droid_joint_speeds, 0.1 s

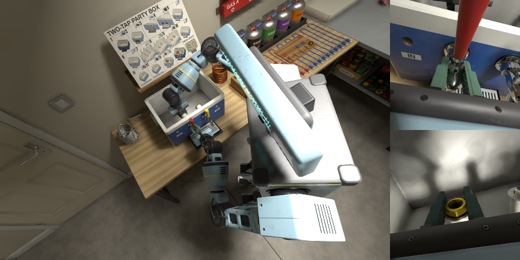R joints 111 48 -120 94 96 -74 -83, 464 -326 145, -10 -8 -99, -80 -58 13, 30. L joints 48 2 -77 101 -4 -48 -138, 387 -219 163, 57 -74 -36, -80 -60 -2, 23. Torso joints 502. Base. Camera 207 273 1079, 17 -46 -87, -99 -5 -16

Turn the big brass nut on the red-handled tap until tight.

[-0.20, -0.73, -0.11, -0.91, 0.37, -0.97, -0.24, 1.00, 0.00, 0.00, 0.00, 0.00, 0.00, 0.00, 0.00, 1.00, -0.001, 0.000, 0.000, 0.00]
